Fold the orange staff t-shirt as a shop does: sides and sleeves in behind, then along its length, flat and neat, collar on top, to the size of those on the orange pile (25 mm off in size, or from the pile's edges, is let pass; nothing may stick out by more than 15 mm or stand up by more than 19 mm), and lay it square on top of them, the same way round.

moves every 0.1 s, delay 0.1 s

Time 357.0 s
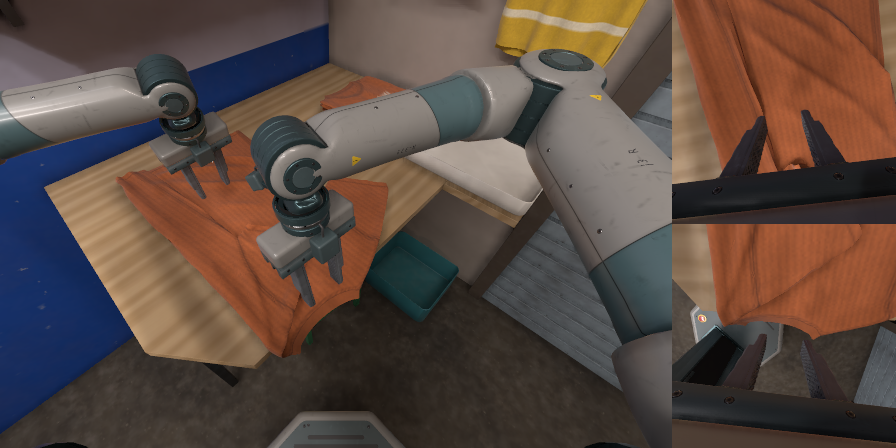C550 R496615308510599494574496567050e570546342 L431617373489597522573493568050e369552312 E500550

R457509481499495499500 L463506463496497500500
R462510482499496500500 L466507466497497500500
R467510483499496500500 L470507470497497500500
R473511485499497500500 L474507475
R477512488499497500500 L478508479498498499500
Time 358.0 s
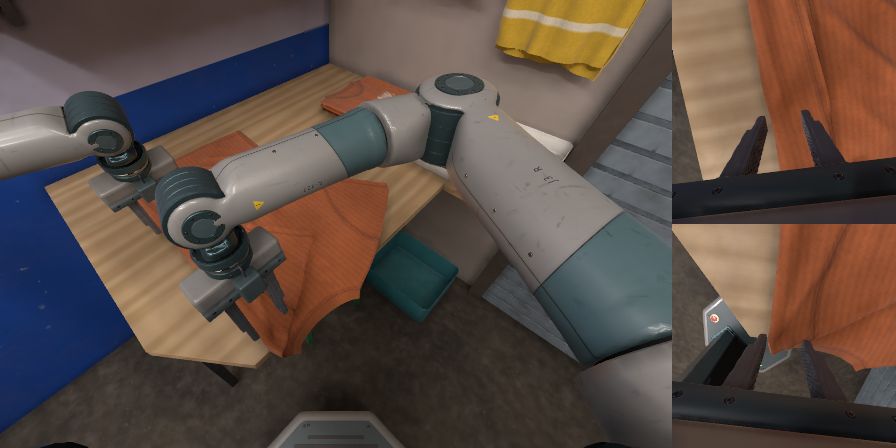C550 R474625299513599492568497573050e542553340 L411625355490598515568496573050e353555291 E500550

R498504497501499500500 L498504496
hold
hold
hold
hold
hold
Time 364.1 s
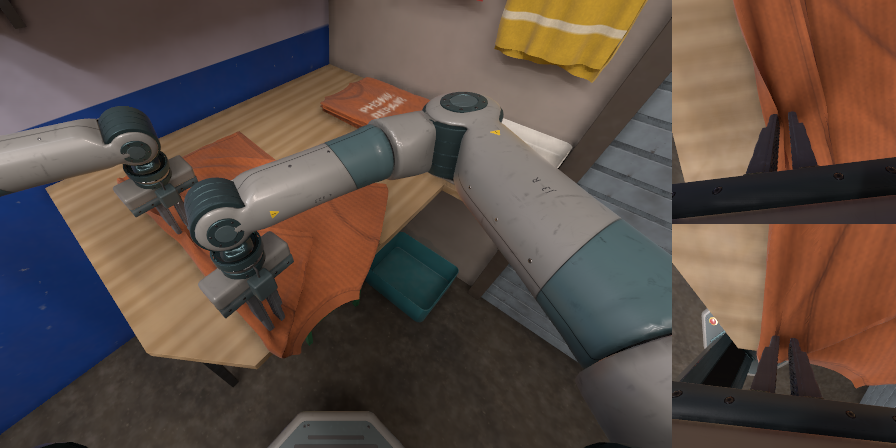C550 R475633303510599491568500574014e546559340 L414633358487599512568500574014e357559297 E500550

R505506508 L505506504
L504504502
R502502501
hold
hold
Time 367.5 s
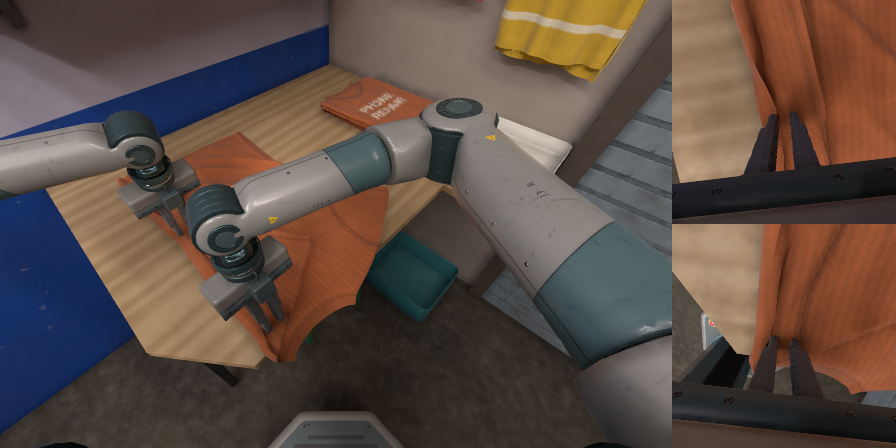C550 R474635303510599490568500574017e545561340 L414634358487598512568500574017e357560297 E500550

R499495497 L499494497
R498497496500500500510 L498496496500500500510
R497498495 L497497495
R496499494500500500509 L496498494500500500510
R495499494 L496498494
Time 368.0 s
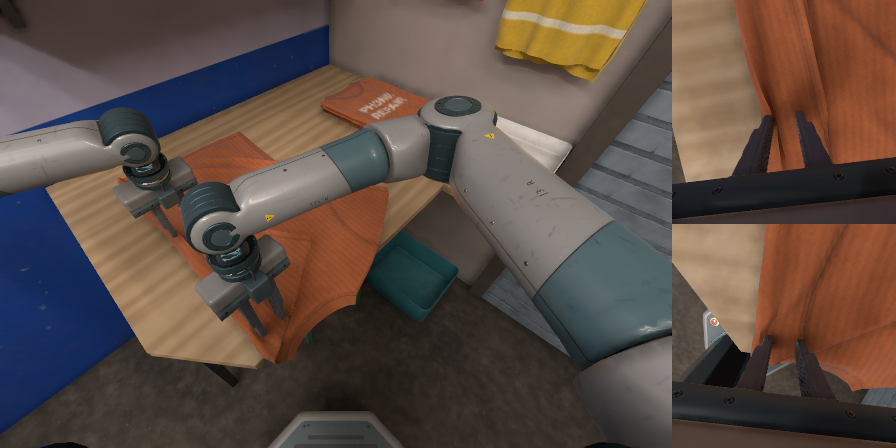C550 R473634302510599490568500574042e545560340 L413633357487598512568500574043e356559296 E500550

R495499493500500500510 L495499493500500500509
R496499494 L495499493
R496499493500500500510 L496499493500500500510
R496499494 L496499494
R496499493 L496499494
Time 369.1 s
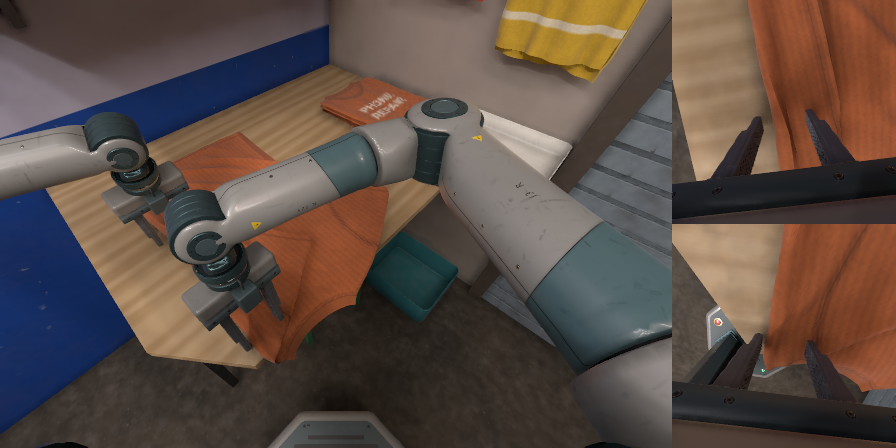C550 R470634299511599490568500574062e540560339 L410633354487598512568500574062e354559292 E500550

R501505499 L501506499
R500504499 L501505499
L500503499
R500501498501500501496 L500501498500499500496
R499500497 L499499497
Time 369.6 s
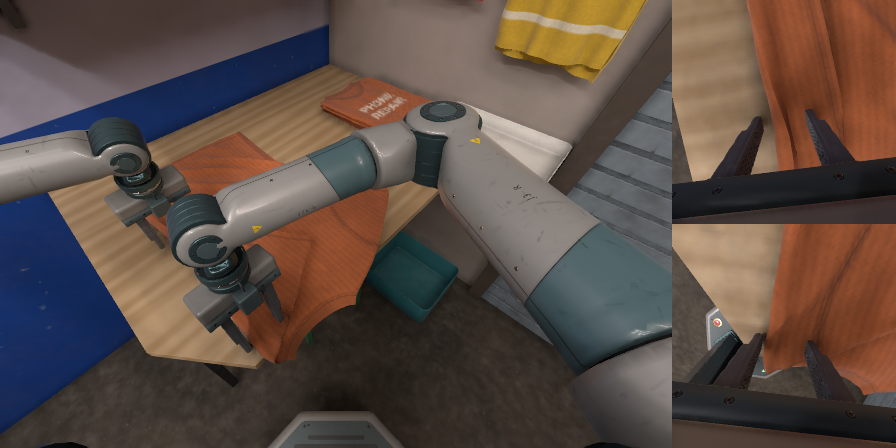C550 R469635298510599490568500574060e540561339 L410635354487598512568500574059e354560292 E500550

R498499496500500501495 L499499497500500500496
R497499495500500500500 L498498496
R496499494500500500496 L498499496500500500496
R496499494 L497499495
R496499493500500500497 L497499495500500501496
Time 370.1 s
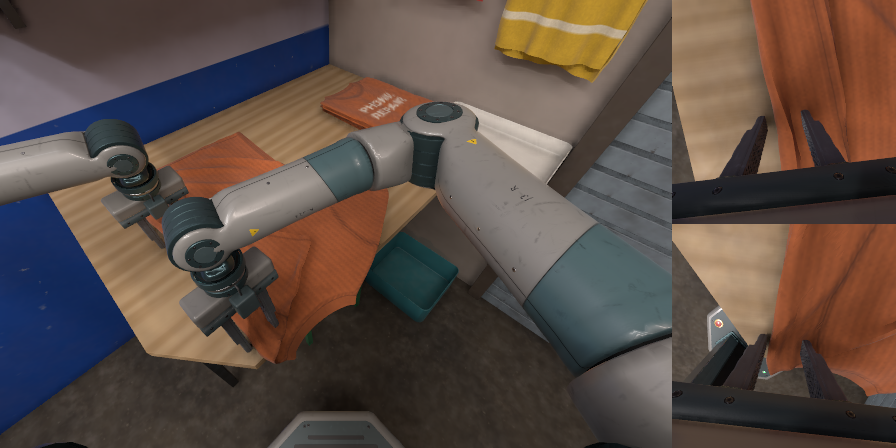C550 R468635297510599491568500574049e538561338 L409635353487599511567500574050e353560291 E500550

R496499494 L497498495
R496499493500500500496 L497498495500500500496
R496499494 L497498495
R496499493500500500496 L497499495500500500496
R495499493 L498499495
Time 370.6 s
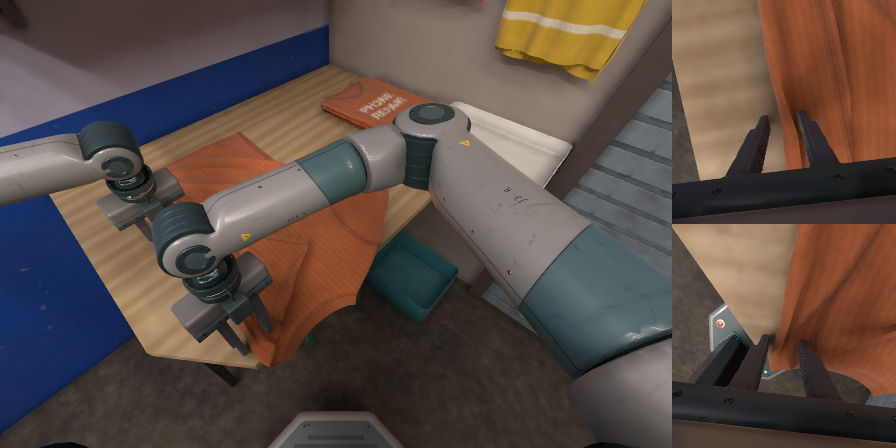C550 R466635295510599491568500574038e536562338 L408635351487599511567500574038e352559290 E500550

R495500493500500500496 L498499496500500500496
R495500494 L498499496
R496500494500500500496 L497499495500500500496
R496499494 L497499495
R496499493500500501497 L497499495500500500497
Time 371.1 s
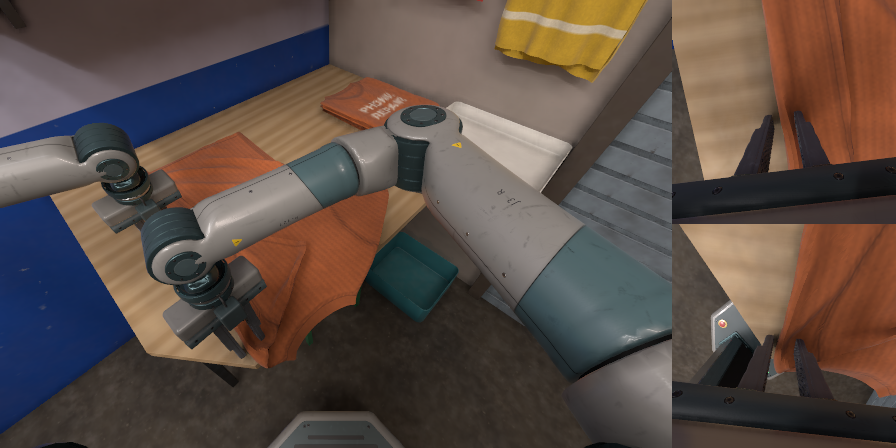C550 R464635293510599491568500574031e533562337 L406635350487599511568500574030e351559288 E500550

R496499494 L498499496
R497499494 L498499496
R498499495
R498499496 L499498497
hold
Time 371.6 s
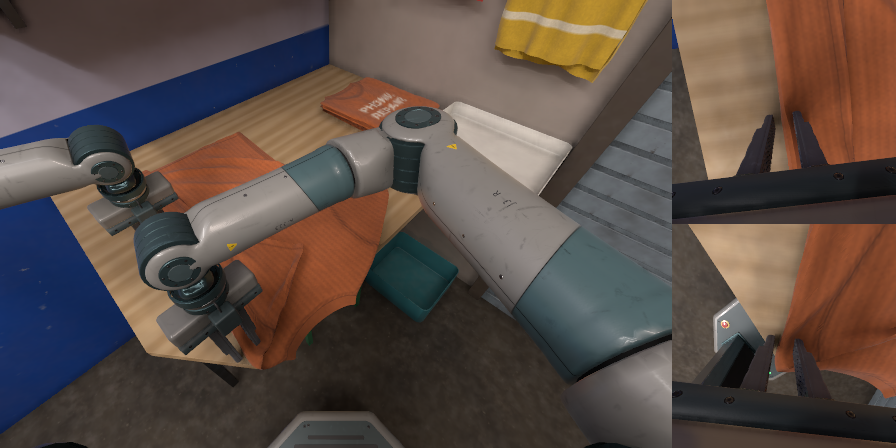C550 R463635291510599491568500574028e532562337 L405635349487599511567500574027e350559286 E500550

hold
hold
L501499499
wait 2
R501499498500500499504 L499499498501500501505
R500499498 L498499496
R500498498 L496498494
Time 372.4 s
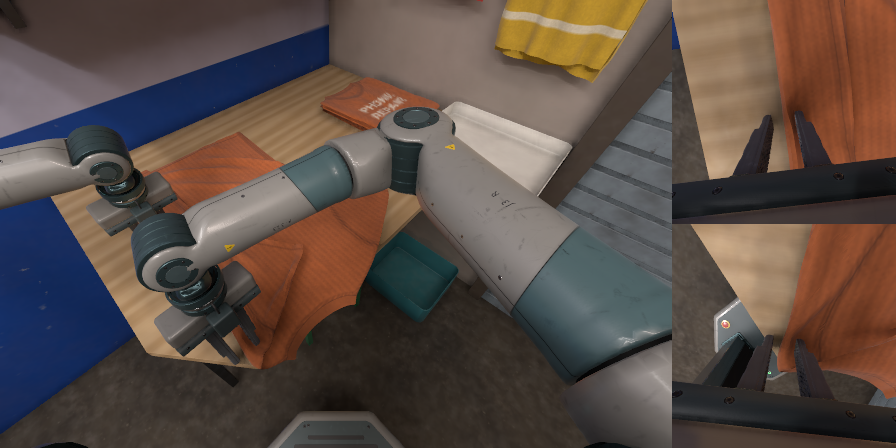C550 R463635291510599490568500574032e531562336 L405635349487598512568500574032e350559286 E500550

R499497498 L495498493
R499495497 L494497492
R499493497 L494496491
R499491497 L493494491
R499488497 L493492491
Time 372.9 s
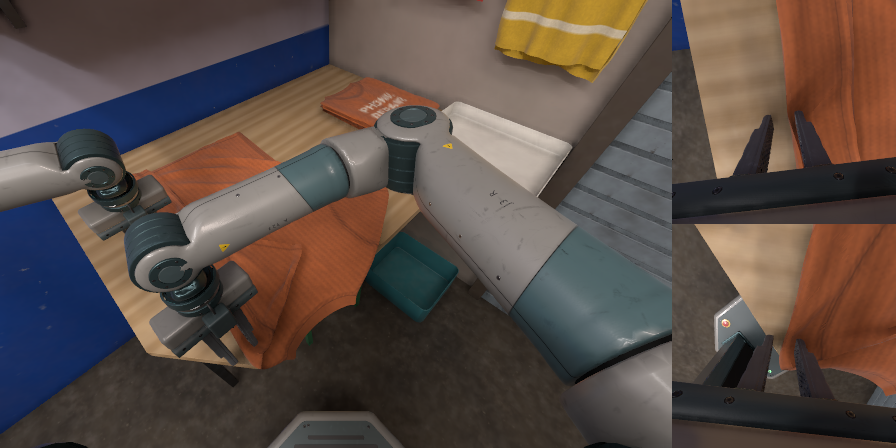C550 R462634290511599490568500574032e530561336 L403634346487598512567500574032e348559283 E500550

R499485497 L494489491
R499482497 L495486492
R500480497 L497481493
R500477498 L498477495
R502476499501500500500 L500475498501500500500
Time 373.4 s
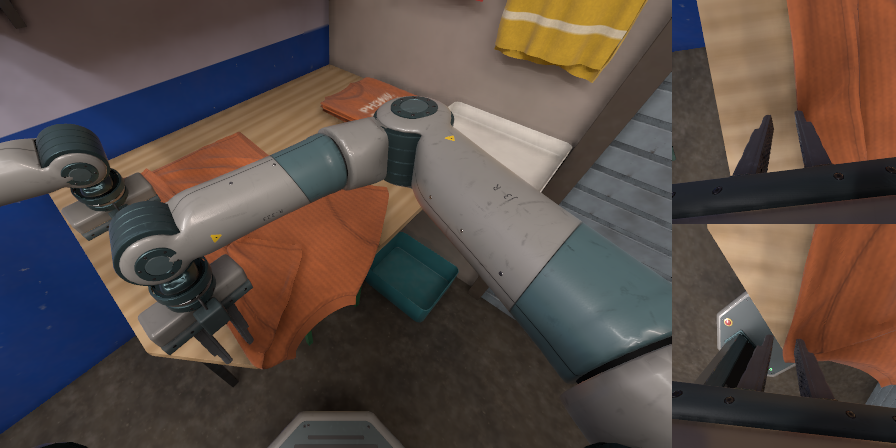C550 R461628289511599490568500574032e529558336 L400630343487598512568500574032e346557279 E500550

R504476500501501500500 L502474500502501500500
R508473501502502500500 L506471503504502500500
R512471504502503500500 L511469507505504500500
R520473507502504500500 L518472513505505501500
R527478510502505501500 L526477521505505501500
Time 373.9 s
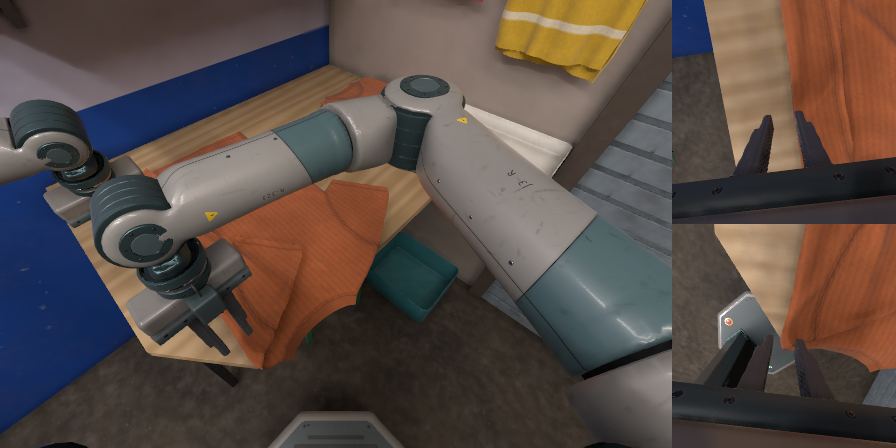C550 R463618290510599492569499572032e530552337 L402620344487598516569497572032e346554279 E500550

R536484515502505501500 L535484529505505502500
R543487518501506501500 L542488536505506502500e526497546
R549490522501506501500 L547491541505506502500
R553491523501506501500 L549493543506506502500
R555494523501506501500 L548495542505505502500
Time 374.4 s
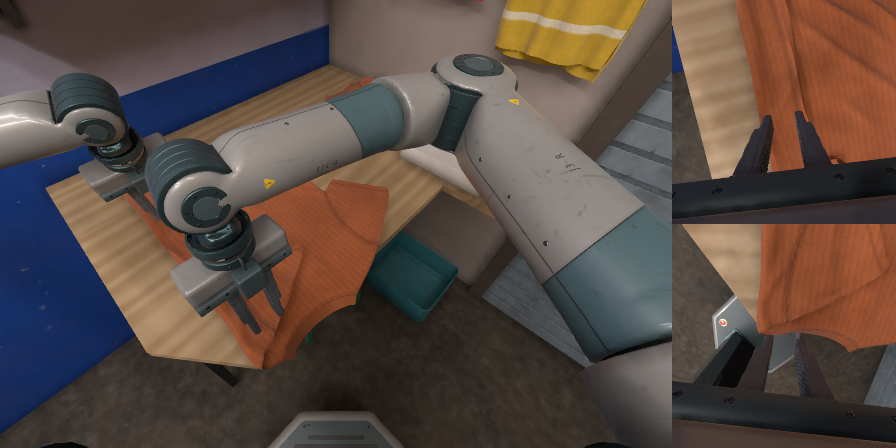C550 R478613297508599493574498567032e545547340 L415614357486596523575494566032e353553292 E500550

R555495523501506500500 L547497540505505502500
R553497522502505500500 L545498540505505502500
R551498521502505500500 L545498539504505501500
R550499520502504500500 L544499539504505501500
R550499520502505500500 L545499539504504501500
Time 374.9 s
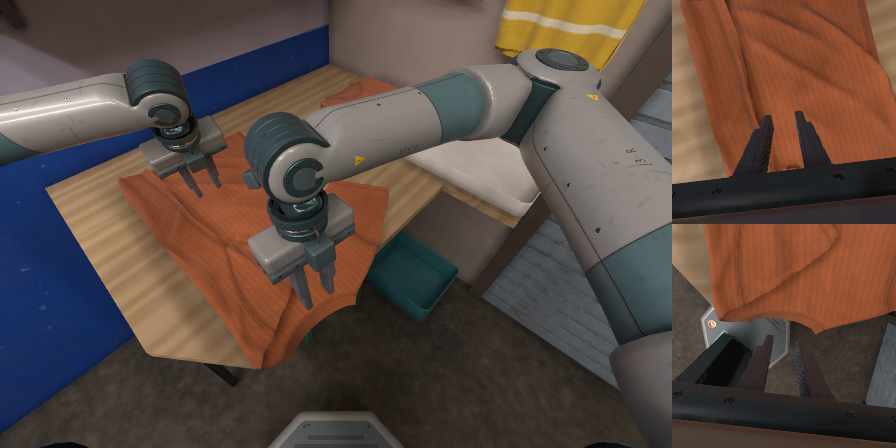C550 R497611306506600495579498561032e569546342 L432614373486595529579493561032e367553309 E500550

R551499520502505500500 L544499539504504501500
R551499520502505500500 L544499539504504502500
R551499520502504500500 L544499539504505502500e542499530
R550500520501504500500 L544499539504505502500e544497529
R550500520502504500500 L544499538504505501500
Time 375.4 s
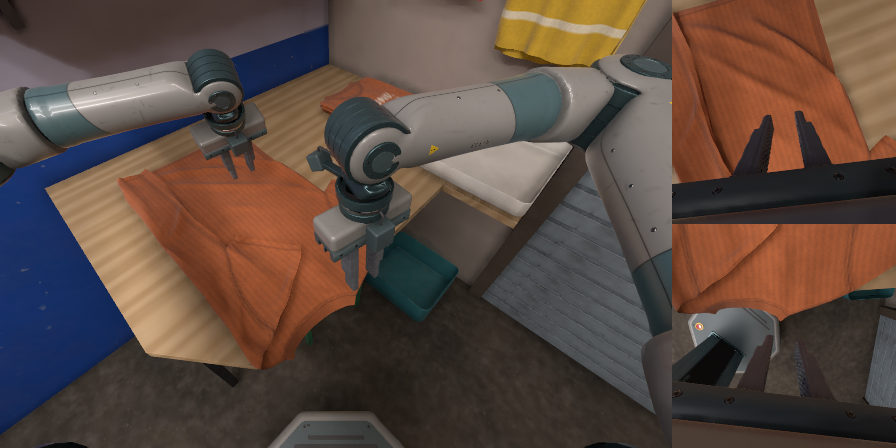C550 R516611314506600497583497556032e591546338 L448614388486593534582492556032e382554322 E500550

R550500519502505500500 L544499539504504501500
R550499519502505501500 L544499539505504501500
R550499519502505501500 L544500539505504501500
R551499519502505500500 L544501539504505501500
R550499519502504500500e552500467 L543501539504505501500
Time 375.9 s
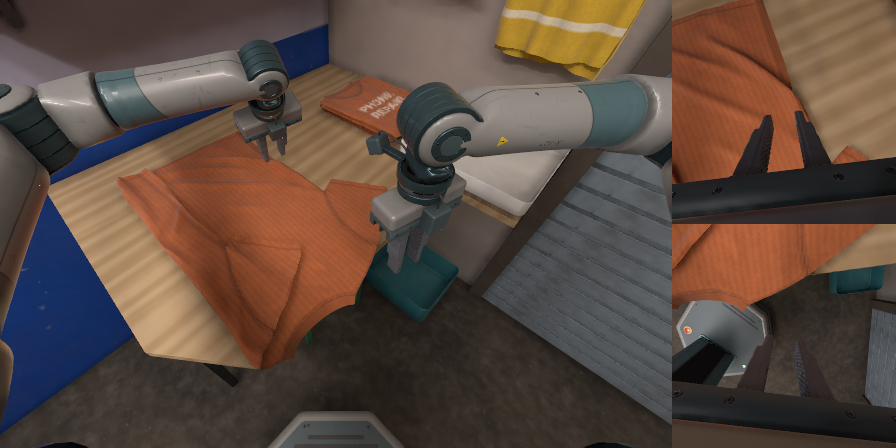C550 R535611322504600499586497551032e614547329 L465614403486591539585491551032e399553332 E500550

R550500519502504500500 L543501539504505501500
R549500519502504500500 L541502538504504501500
R546500517502504500500 L539501535504504501500
R541500515501504500500 L535501532504504501500
R535500512501504500500 L530501527504503501500
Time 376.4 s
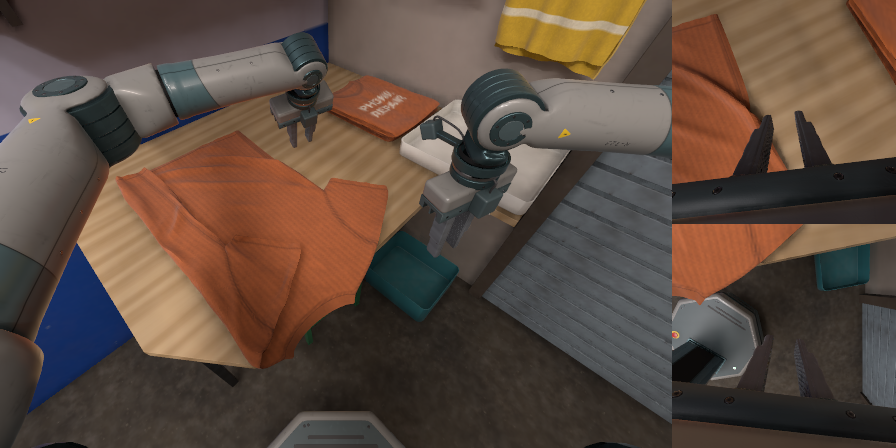C550 R553610329503600501589497546032e632547316 L481614418487589543588491546032e418553339 E500550

R529499510501503500500 L525501523503503501500
R523499508 L519501518
R518499506501502500500 L514501514502502500500
R511499504 L508500509
hold
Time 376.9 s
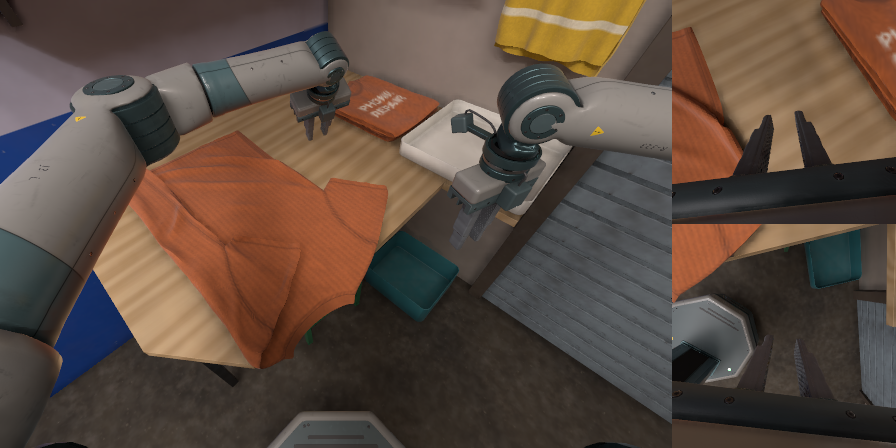C550 R563611333503600501590497543032e641548307 L489615426488588546590490543032e431554341 E500550

hold
hold
L500499499
hold
hold
hold
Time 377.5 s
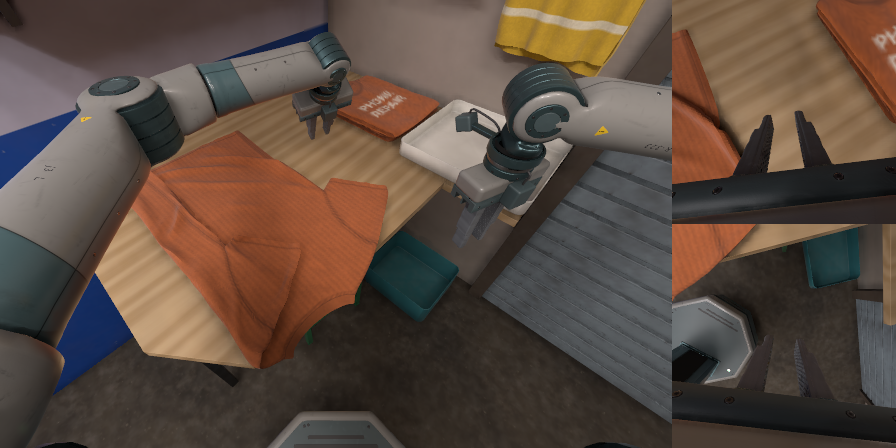C550 R564611333503600501590497543032e642548306 L490615427488588547590490542032e433554341 E500550

R498499499 L498499498
R497499499 L497499498
hold
hold
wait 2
B502499503
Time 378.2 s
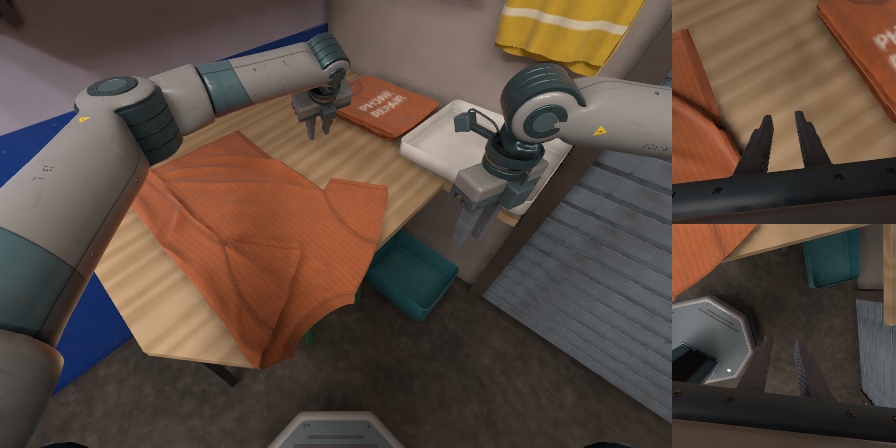C550 R564611333503600501590497543032e642548306 L490615427488588547590490542032e432554341 E500550

B509495514
B521488530
B533482546
B542478558
B548476566
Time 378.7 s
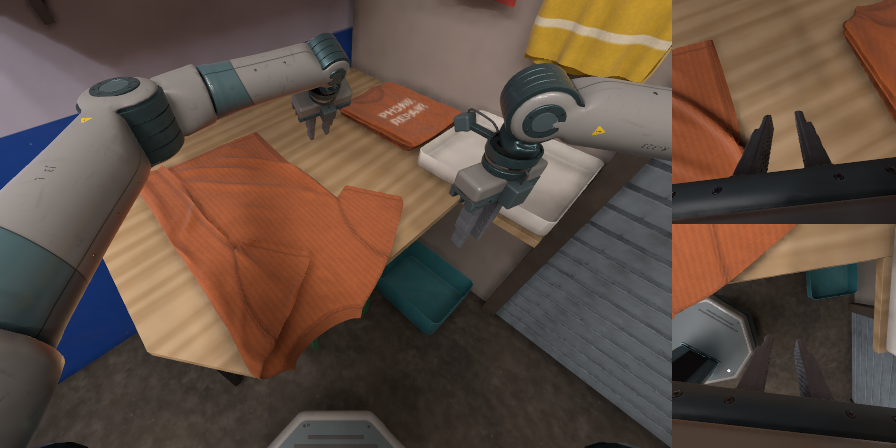C550 R564611334503600502590497542032e643548302 L490615428488588547590490542032e434554342 E500550

B551475570
B550475569
B545477564
B538481554
B528486540
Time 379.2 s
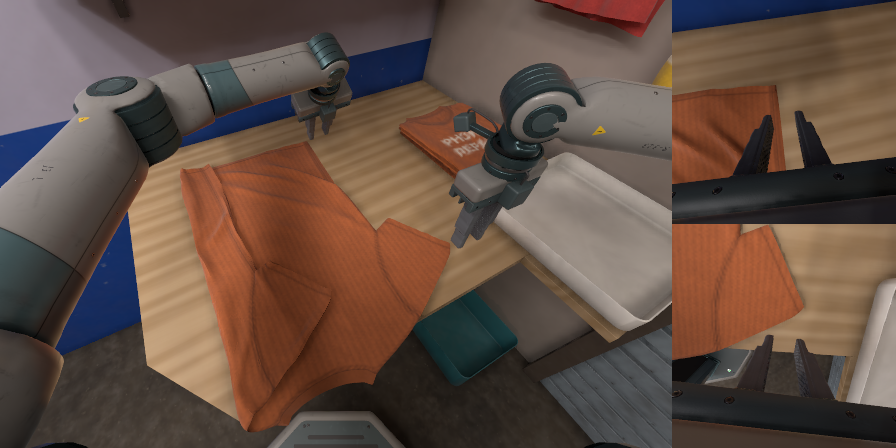C550 R563611333503600501590497543032e642548301 L489615427488588546590490542032e433554340 E500550

B516491524
hold
hold
hold
hold
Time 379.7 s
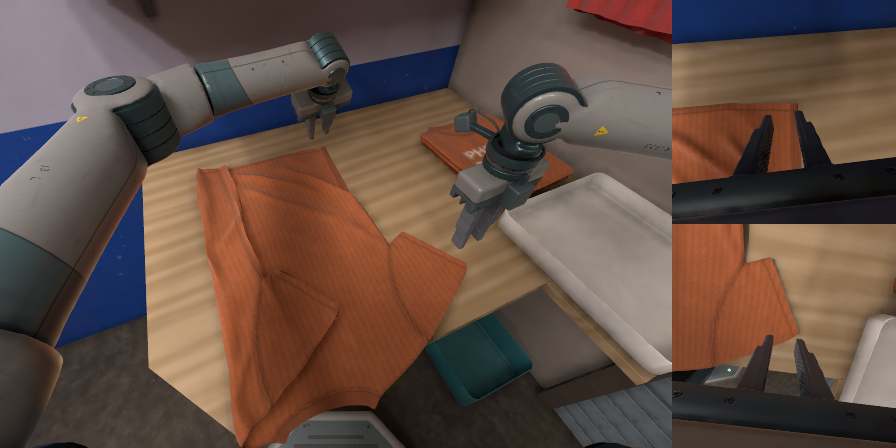C550 R564610333503600502590497543032e642548307 L490614427488588547590490542032e431554341 E500550

hold
hold
hold
hold
hold
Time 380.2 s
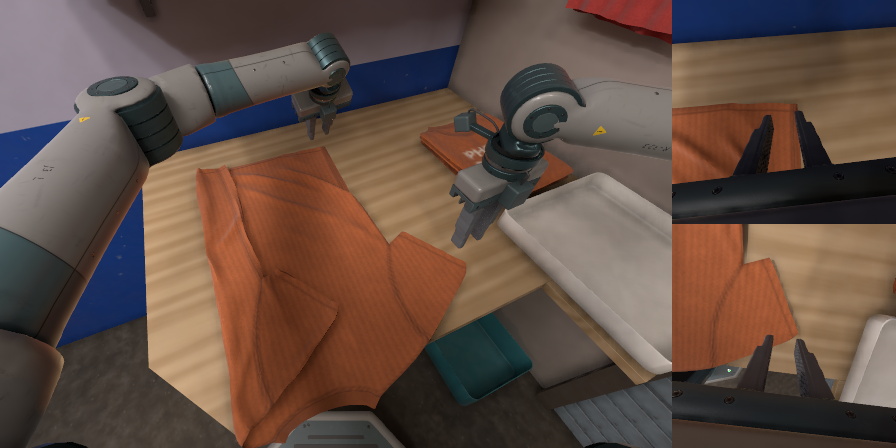C550 R564611333503600501590497543032e642548306 L490615427488588547590490542032e432554341 E500550

hold
hold
R499502499500500500504 L499501500
R500505499 L499504500500500501500
R500511499 L499508502
R501516499 L499512503499500502500
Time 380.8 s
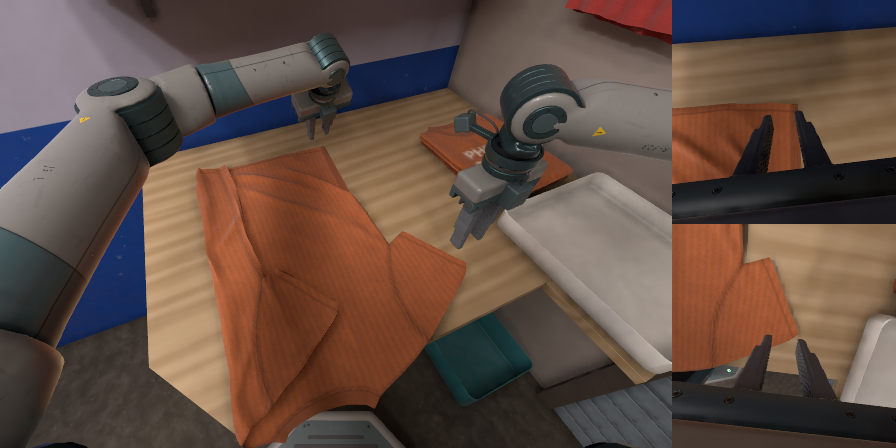C550 R564611333503600501590497543036e642549306 L490615427488588547590490542032e432554341 E500550

R501520499500500501500 L499515504499500502500
R501522500 L500516504499500503500
R501523500500500501500 L499517505499500503500
R501524500 L499517505499500503500
R501523499499500501500 L499518505499500502500
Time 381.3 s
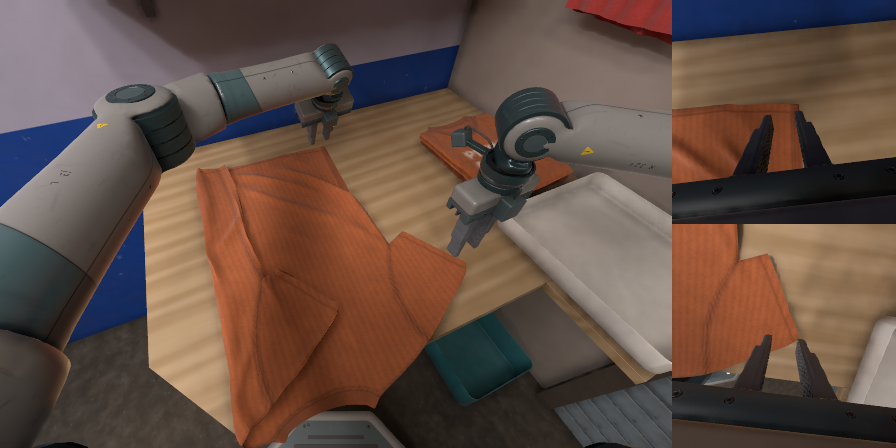C550 R564619334502600501590498543036e643553305 L490621429485588545590494542032e436557341 E500550

R501523499 L499518505499500502500
R501523499 L499517505499500502500
R501522499500500501500 L499516505499500503500
R501520500 L499514504499500503500
R501517500 L499512504
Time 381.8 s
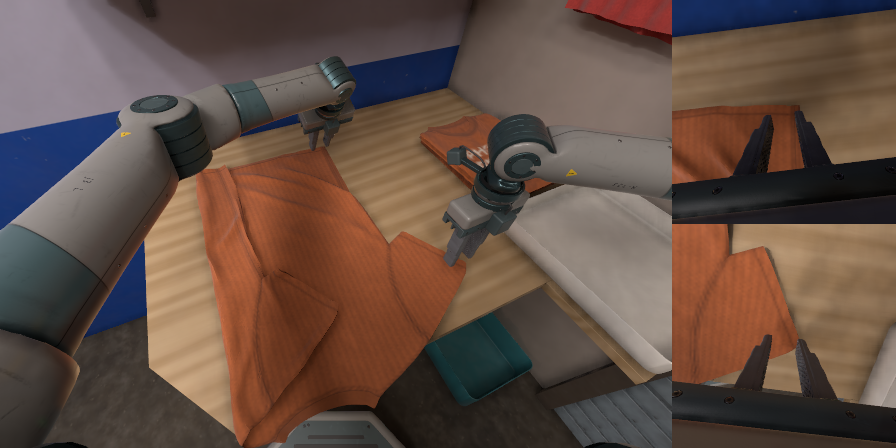C550 R565628334501600500591499543036e644558304 L490628431482588544590497542032e442561341 E500550

R501513500 L500509502
R500509499 L499507501500500501500
R499506499 L499504500
hold
L499500499
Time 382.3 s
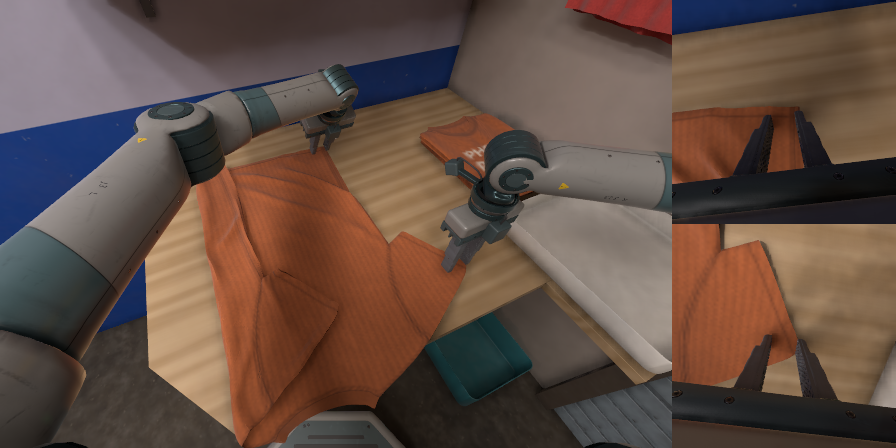C550 R566633334501600500590500543036e644561303 L490632433480588543591500542032e446563341 E500550

hold
hold
R499500499 L499500499
R499503499 L498502500
R500505499 L498503501
R500506499 L499502500
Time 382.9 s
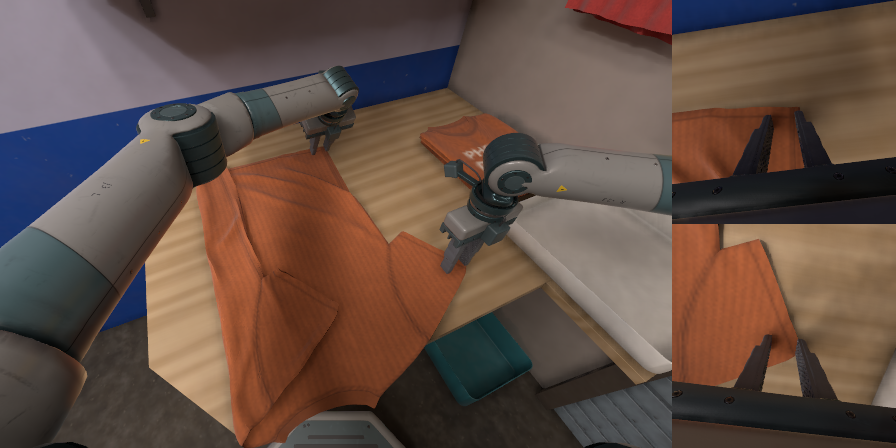C550 R566634334500600500591500543036e644562303 L490633433480588543591500543032e447563341 E500550

R500505500 L499500499
R499504499
R499504499 L499499499500500500497
L499501500
R499503499500500500496 L499501500
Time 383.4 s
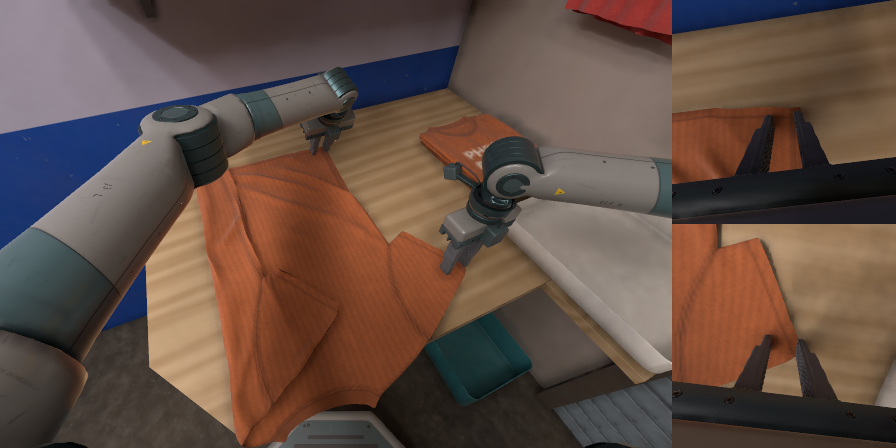C550 R566636334500600500591500543036e644562303 L489633434480588543591500542029e447564341 E500550

R498502499 L498501500
R498502498500500500495 L497500499500500500493
R497502498 L496500499
R496502497500500500496 L496500498500500500497
L495501498
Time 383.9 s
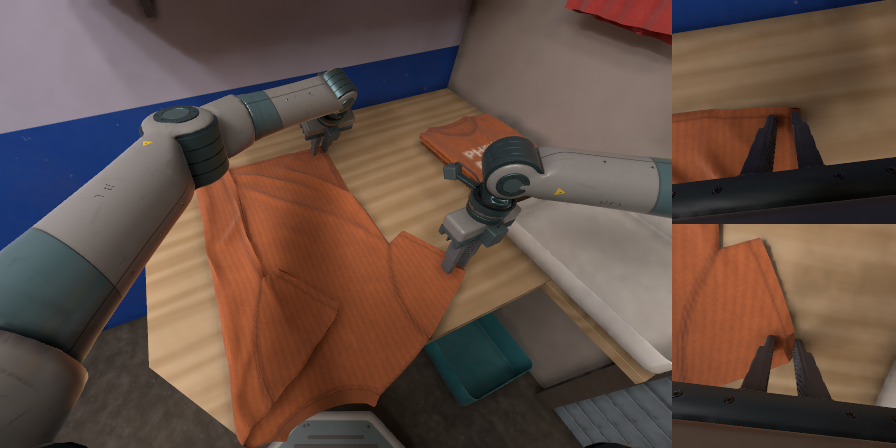C550 R565635334500600500591500543023e644562303 L489634434480588543591500542019e447564341 E500550

R496502497500500500496 L496501498500500500497
R496502497 L496501498
R496502497499500500496 L496501498500500499496
R495502497 L496501498
R495502497499500500496 L496501498500500500497
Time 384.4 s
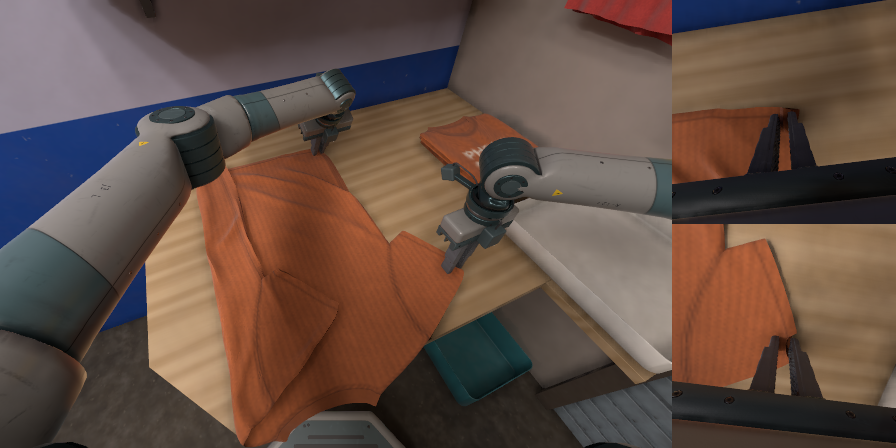C550 R564635334500600500591500542015e643563304 L488634434480588543591500542013e446564341 E500550

R495502497500500500500 L495501498
R496502497500500500497 L495502498500500500497
R496502497
L496502499500500500505
hold
